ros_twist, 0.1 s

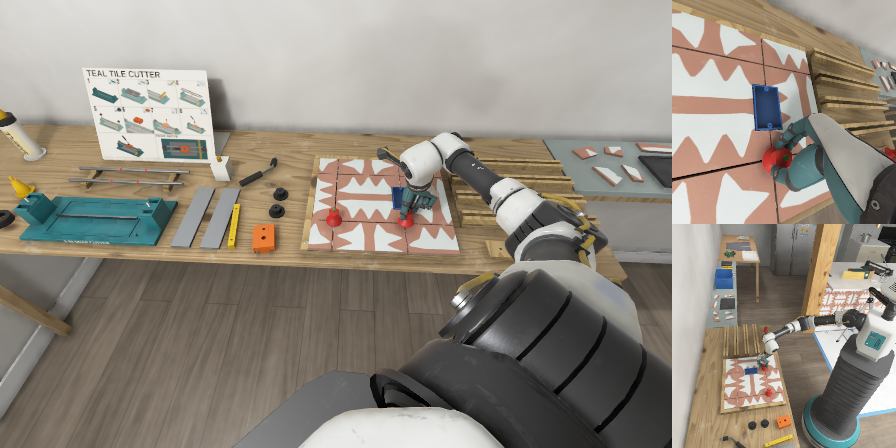R 368 -586 56, -4 27 -96, 16 -95 -27, 24, tips 15 26 124, 24 64 125, 7 64 124, -10 42 56, -22 42 51. Base. Head -40 50. Camera 49 -56 706, 49 -41 -77, -64 -77 0

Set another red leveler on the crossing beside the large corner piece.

twist: {linear: {x: -0.012, y: 0.001, z: 0.001}, angular: {x: -0.01, y: -0.02, z: -2.04}}
gripper: {position: 0.009}
thumb: {thumb_x: 0.000, thumb_y: 0.000, thumb_z: 0.000}
index: {index_x: 0.000, index_y: 0.000, index_z: 0.000}
middle: {middle_x: 0.000, middle_y: 0.000, middle_z: 0.000}
ring: {ring_x: 0.000, ring_y: 0.000, ring_z: 0.000}
little: {little_x: 0.000, little_y: 0.000, little_z: 0.000}
cmd_vel: {linear: {x: 0.000, y: 0.000}, angular: {z: 0.00}}
head: {pan: 0.00, tilt: 0.00}
